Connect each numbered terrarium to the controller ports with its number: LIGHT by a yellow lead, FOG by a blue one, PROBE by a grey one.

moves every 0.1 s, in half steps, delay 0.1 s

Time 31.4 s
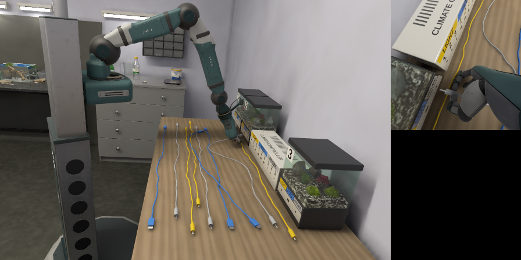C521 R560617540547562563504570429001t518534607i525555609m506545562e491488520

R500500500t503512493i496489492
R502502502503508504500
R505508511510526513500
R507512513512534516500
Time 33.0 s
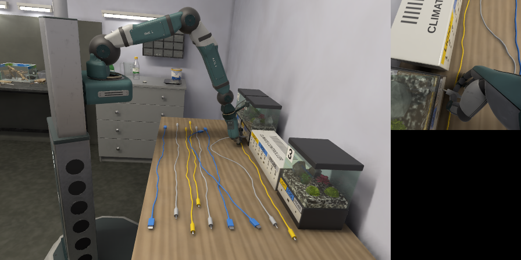C521 R565618542553562558487574434001t520534607i519555608m506545562e492491522

Rt504524484i505480484
Rt504525483
Ri505479483
hold
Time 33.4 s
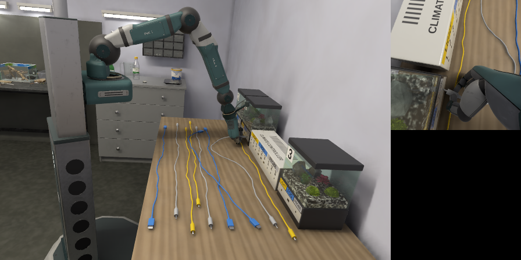C521 R565618542553561559487574434001t519534607i519555609m506545562e492491522

hold
hold
hold
hold
R500502498502504500500
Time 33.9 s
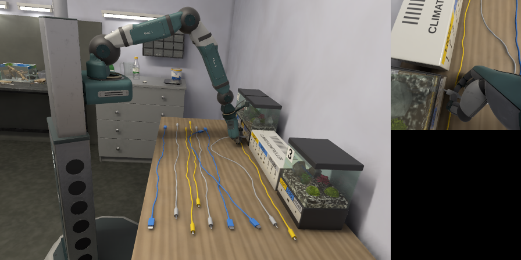C521 R565618542553561559487574434001t519534607i519555609m506545562e492491522

R500500496502508500500
R500500496504508498500
R502500496504508497500
R504498497504508497500
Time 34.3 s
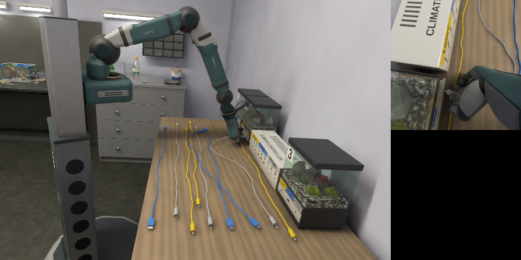C521 R565617541556560558486575436001t520535606i519556609m506545562e492490522

R504498497502506498500t503523485i506478481
R508498499502504498500
R512498499
R512498501
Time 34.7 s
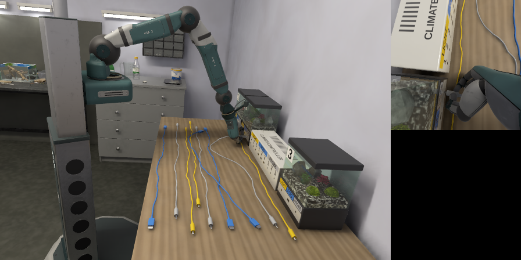C521 R566617540559557557485577438001t521535606i518556610m506545562e492490522

R516498502
R516498502
R518498502
R518498502
